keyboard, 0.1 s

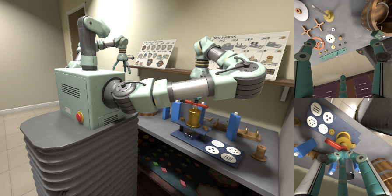R 262 180 655, 1 100 1, -73 0 68, 0, tips 0 -7 147, 5 1 144, -5 1 144. L -202 119 1159, 0 100 0, 80 0 -60, 142, tips 0 82 147, 71 -41 147, -71 -41 147. Base. Camera 1213, 1 28 96, 100 -4 0

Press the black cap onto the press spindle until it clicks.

R> d1 r4 z23 thumb 0 -4 4 index 5 3 5 middle -4 3 5 L> d1
